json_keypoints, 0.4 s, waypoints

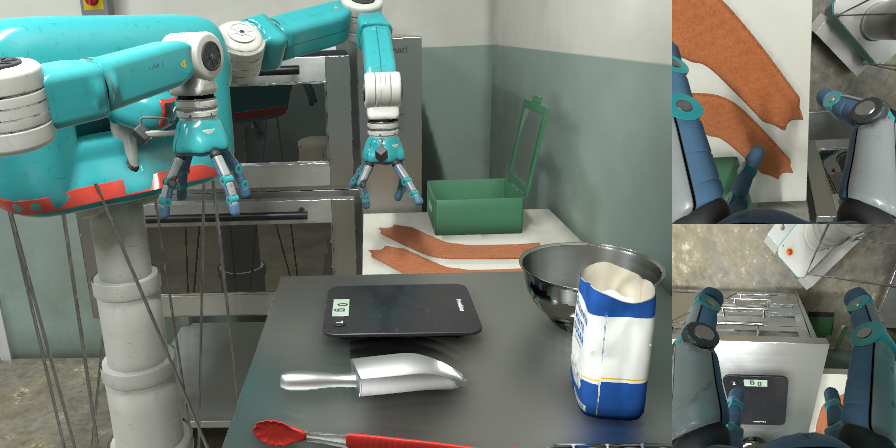R 290 15 221, 0 0 -100, 0 100 0, 126, tips 0 -73 123, 72 0 123, 0 72 123, -72 0 123. L 286 426 136, 0 -1 -100, -10 -100 1, 70, tips 0 46 123, 96 0 108, 0 -37 123, -96 0 108. Base. Camera 1098 -490 460, -69 66 -29, 70 71 -4
{"right": {"points": [289.7, 15.0, 340.5, 289.6, -58.0, 220.5, 289.7, 88.1, 220.6], "thumb": [0.0, -72.6, 123.2], "index": [72.4, 0.0, 123.3], "middle": [0.0, 72.4, 123.3], "ring": [-72.4, 0.0, 123.3]}, "left": {"points": [286.4, 426.6, 255.8, 281.8, 381.0, 136.0, 290.8, 470.8, 135.5], "thumb": [0.0, 46.3, 123.3], "index": [96.4, 0.0, 108.4], "middle": [0.0, -37.3, 123.4], "ring": [-96.1, 0.0, 108.1]}, "base": [0.0, 0.0, 0.000]}

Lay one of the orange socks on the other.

{"right": {"points": [289.8, 15.1, 340.5, 289.6, -57.9, 220.4, 289.7, 88.2, 220.5], "thumb": [0.0, -72.5, 123.2], "index": [72.3, 0.0, 123.3], "middle": [0.0, 72.3, 123.3]}, "left": {"points": [287.0, 437.5, 240.3, 282.4, 405.7, 120.3, 292.0, 469.5, 120.4], "thumb": [0.0, 29.0, 123.4], "index": [95.8, 0.0, 108.6], "middle": [0.0, -27.3, 123.4], "ring": [-95.7, 0.0, 108.6]}, "base": [-0.1, 0.0, 0.000]}
